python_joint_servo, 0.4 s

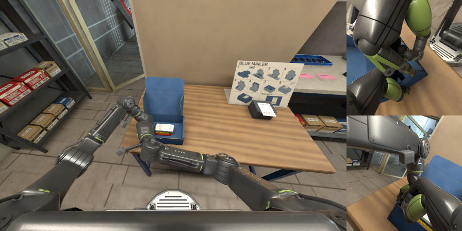R joints 34 0 -76 98 -20 -71 75, 429 177 91, 36 30 -88, 89 18 42, 0, tips 21 44 80, 17 47 124, 6 43 75, -10 40 66, -23 39 59. L joints 39 26 -37 81 61 -89 -66, 487 173 26, 7 25 -97, 8 96 26, 3, tips 15 -33 124, 17 -56 123, 6 -45 63, -11 -44 57, -22 -42 51. Torso joints 460. Base. Head 0 50. Camera 98 0 624, 64 0 -77, 0 -100 0
right.servo_j([0.593, -0.003, -1.318, 1.709, -0.356, -1.240, 1.302])
right.gripper.move(0.000)
right.move_thumb(0.021, 0.044, 0.080)
right.move_index(0.017, 0.047, 0.124)
right.move_middle(0.006, 0.043, 0.075)
right.move_ring(-0.010, 0.040, 0.066)
right.move_little(-0.023, 0.039, 0.059)
left.servo_j([0.679, 0.460, -0.644, 1.420, 1.064, -1.562, -1.150])
left.gripper.move(0.003)
left.move_thumb(0.015, -0.033, 0.124)
left.move_index(0.017, -0.056, 0.123)
left.move_middle(0.006, -0.045, 0.063)
left.move_ring(-0.011, -0.044, 0.057)
left.move_little(-0.022, -0.042, 0.051)
torso.move(0.460)
base.move(0.000, 0.000, 0.000)
head.move(0.000, 0.872)

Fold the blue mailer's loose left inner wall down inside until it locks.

right.servo_j([0.586, -0.014, -1.325, 1.672, -0.361, -1.226, 1.311])
right.move_index(0.016, 0.048, 0.124)
right.move_little(-0.022, 0.039, 0.059)
left.servo_j([0.673, 0.463, -0.638, 1.416, 1.071, -1.555, -1.155])
left.gripper.move(0.000)
left.move_thumb(0.020, -0.072, 0.105)
left.move_index(0.022, -0.030, 0.109)
left.move_ring(-0.011, -0.042, 0.057)
left.move_little(-0.021, -0.042, 0.051)
